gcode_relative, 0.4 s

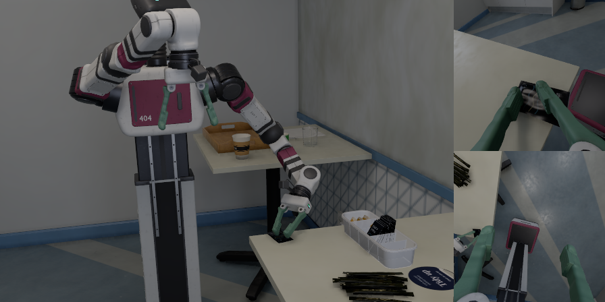R 526 37 430, 0 0 -100, 0 -100 0, 100. L 255 326 23, 56 -61 -56, -74 -67 -1, 22. Camera 1621 -69 640, -95 17 -25, 18 98 -4

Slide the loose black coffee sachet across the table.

T1 G91 G1 X0.0 Y-0.1 Z0.0
T2 G91 G1 X-14.4 Y6.6 Z0.0 A0.0 B0.1 C-5.0 S22.0
